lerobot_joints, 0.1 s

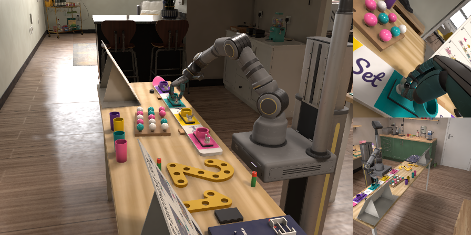R joints 48 35 -30 88 66 60 -98, 325 -429 51, 7 1 -100, 99 -15 6, 9, tips 12 27 104, 18 50 106, 4 47 105. Torso joints 429. Base. Camera 785 1143 589, -26 -89 -36, -96 27 2
{"j1.pos": 48.3, "j2.pos": 34.8, "j3.pos": -30.4, "j4.pos": 88.3, "j5.pos": 65.8, "j6.pos": 60.3, "j7.pos": -97.9, "grip.pos": 11, "thumb_x.pos": 11.9, "thumb_y.pos": 27.4, "thumb_z.pos": 104.4, "index_x.pos": 17.7, "index_y.pos": 50.0, "index_z.pos": 105.6, "middle_x.pos": 3.7, "middle_y.pos": 47.1, "middle_z.pos": 104.9, "t1.pos": 428.9, "forward.pos": 0.0, "left.pos": 0.0, "turn_left.pos": 0.0}

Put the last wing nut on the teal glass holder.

{"j1.pos": 32.1, "j2.pos": 24.3, "j3.pos": -38.0, "j4.pos": 105.6, "j5.pos": 65.9, "j6.pos": 29.4, "j7.pos": -69.7, "grip.pos": 0, "thumb_x.pos": 14.4, "thumb_y.pos": 39.5, "thumb_z.pos": 100.6, "index_x.pos": 16.9, "index_y.pos": 41.4, "index_z.pos": 102.6, "middle_x.pos": 3.8, "middle_y.pos": 45.3, "middle_z.pos": 104.1, "t1.pos": 428.8, "forward.pos": 0.1, "left.pos": -0.3, "turn_left.pos": 0.0}
